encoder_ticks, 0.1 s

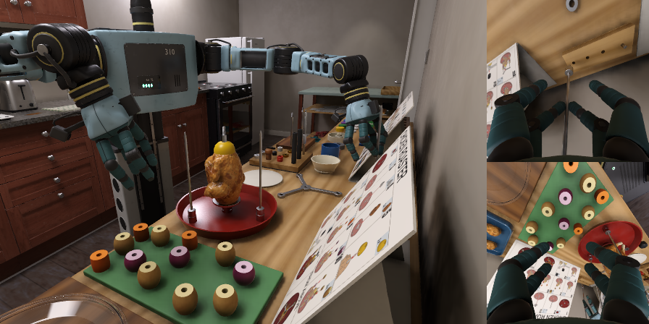R joints 81 76 -77 116 96 -73 -107, 464 -257 1013, 21 31 -93, -83 56 0, 52, tips 18 -34 131, 19 34 131, -19 34 131, -19 -34 131. L joints 87 41 -92 68 82 -62 -74, 670 265 966, 40 -8 -91, 21 98 0, 60, tips 18 38 131, 19 -38 132, -19 -10 130, -19 8 130. Torso joints 714. Base. Camera 930 -463 1197, -66 67 -34, 71 70 -2
2964,2916,1176,3369,3139,1213,828,52,18,-34,131,19,34,131,-19,34,131,-19,-34,131,3039,2518,1007,2822,2985,1337,1209,60,18,38,131,19,-38,132,-19,-10,130,-19,8,130,714,0,0,2048

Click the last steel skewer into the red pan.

2965,2916,1176,3370,3139,1213,828,52,18,-35,131,19,33,130,-19,34,131,-19,-34,131,3036,2601,1015,2989,2991,1333,1168,60,18,39,132,19,-37,132,-19,-5,128,-19,2,127,714,0,0,2048
